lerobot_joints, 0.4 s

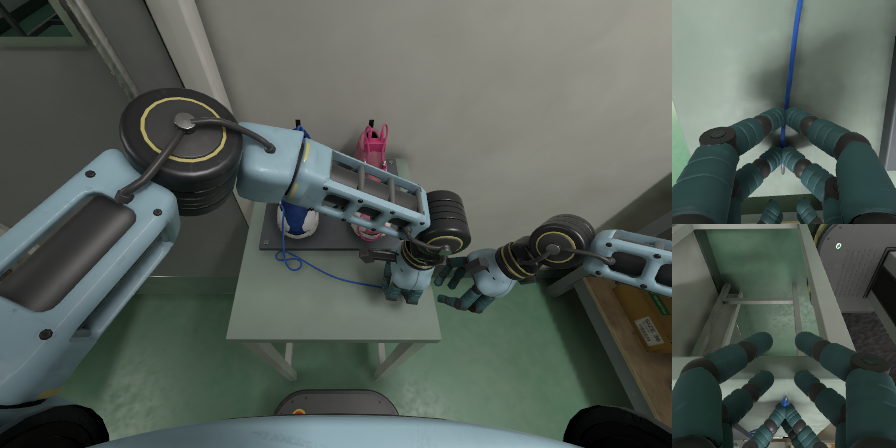R joints 94 82 -125 125 -85 48 33, 351 -229 821, 0 44 -90, -100 0 0, 17, tips 19 -16 131, 19 17 131, -19 17 131, -19 -17 131. L joints 97 -15 -115 82 -80 70 89, 354 -119 840, 0 9 -100, 100 -9 0, 0, tips 19 7 131, 19 -5 131, -19 -7 131, -19 4 130. Torso joints 681. Base. Head 0 55. Camera 140 -3 1370, 56 0 -83, 0 -100 0
{"right_j1.pos": 94.2, "right_j2.pos": 82.1, "right_j3.pos": -124.5, "right_j4.pos": 125.0, "right_j5.pos": -84.7, "right_j6.pos": 47.5, "right_j7.pos": 33.3, "right_grip.pos": 15, "right_thumb_x.pos": 18.7, "right_thumb_y.pos": -16.3, "right_thumb_z.pos": 130.7, "right_index_x.pos": 18.6, "right_index_y.pos": 16.5, "right_index_z.pos": 130.9, "right_middle_x.pos": -18.6, "right_middle_y.pos": 16.6, "right_middle_z.pos": 131.1, "right_ring_x.pos": -18.6, "right_ring_y.pos": -16.7, "right_ring_z.pos": 131.0, "left_j1.pos": 96.7, "left_j2.pos": -15.0, "left_j3.pos": -115.0, "left_j4.pos": 82.3, "left_j5.pos": -79.7, "left_j6.pos": 69.9, "left_j7.pos": 88.6, "left_grip.pos": 0, "left_thumb_x.pos": 18.8, "left_thumb_y.pos": 7.2, "left_thumb_z.pos": 131.2, "left_index_x.pos": 18.6, "left_index_y.pos": -5.1, "left_index_z.pos": 131.5, "left_middle_x.pos": -18.6, "left_middle_y.pos": -6.7, "left_middle_z.pos": 130.5, "left_ring_x.pos": -18.6, "left_ring_y.pos": 3.9, "left_ring_z.pos": 130.5, "t1.pos": 681.1, "forward.pos": 0.0, "left.pos": 0.0, "turn_left.pos": 0.0, "pan.pos": 0.1, "tilt.pos": 55.0}

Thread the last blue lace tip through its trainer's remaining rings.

{"right_j1.pos": 94.2, "right_j2.pos": 82.1, "right_j3.pos": -124.5, "right_j4.pos": 125.0, "right_j5.pos": -84.7, "right_j6.pos": 47.5, "right_j7.pos": 33.3, "right_grip.pos": 15, "right_thumb_x.pos": 18.7, "right_thumb_y.pos": -16.4, "right_thumb_z.pos": 131.2, "right_index_x.pos": 18.6, "right_index_y.pos": 16.7, "right_index_z.pos": 131.2, "right_middle_x.pos": -18.6, "right_middle_y.pos": 16.9, "right_middle_z.pos": 131.4, "right_ring_x.pos": -18.6, "right_ring_y.pos": -16.0, "right_ring_z.pos": 130.7, "left_j1.pos": 96.7, "left_j2.pos": -15.0, "left_j3.pos": -115.1, "left_j4.pos": 82.3, "left_j5.pos": -79.8, "left_j6.pos": 69.9, "left_j7.pos": 88.6, "left_grip.pos": 0, "left_thumb_x.pos": 18.8, "left_thumb_y.pos": 4.2, "left_thumb_z.pos": 129.2, "left_index_x.pos": 18.6, "left_index_y.pos": -0.1, "left_index_z.pos": 128.6, "left_middle_x.pos": -18.6, "left_middle_y.pos": -3.5, "left_middle_z.pos": 128.9, "left_ring_x.pos": -18.6, "left_ring_y.pos": 2.1, "left_ring_z.pos": 128.5, "t1.pos": 681.1, "forward.pos": 0.0, "left.pos": 0.1, "turn_left.pos": 0.0, "pan.pos": 0.1, "tilt.pos": 54.9}
